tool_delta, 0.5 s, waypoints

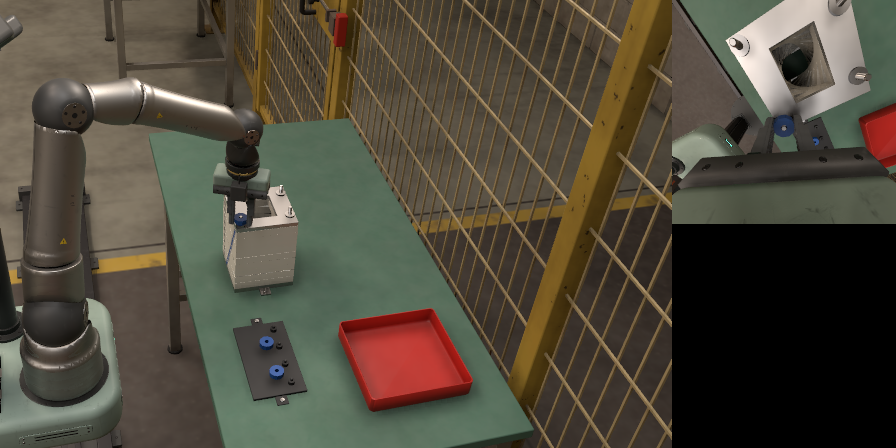R -98 1080 1394, 0 100 0, 100 0 -9, 27. Base. Camera 1281, 6 61 79, 100 -10 0

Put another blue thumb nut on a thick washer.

R499500495500500501515 B500501500
